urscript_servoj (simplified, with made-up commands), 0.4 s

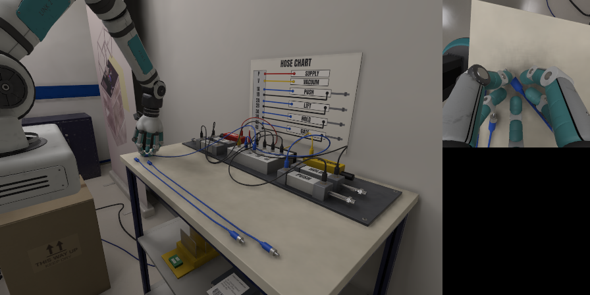R joints -36 37 105 17 42 64, 449 342 25, -16 13 -98, 73 -65 -20, 28, tips 0 -22 147, 21 -7 147, 12 17 146, -13 17 147, -21 -6 146. Torso joints 720. Base. Camera 130 -552 324, 59 75 -30, 79 -62 -1
servoj([-0.6227, 0.6451, 1.8255, 0.3009, 0.7412, 1.1236])
rq_move(211)
set_thumb([0.000, -0.022, 0.147])
set_index([0.021, -0.007, 0.147])
set_middle([0.012, 0.017, 0.146])
set_ring([-0.013, 0.017, 0.147])
set_little([-0.021, -0.006, 0.146])
set_torso([0.720])
set_base([0.000, 0.000, 0.0000])

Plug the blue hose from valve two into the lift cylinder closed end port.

servoj([-0.6222, 0.6626, 1.8224, 0.3076, 0.7268, 1.1172])
set_thumb([0.000, -0.022, 0.146])
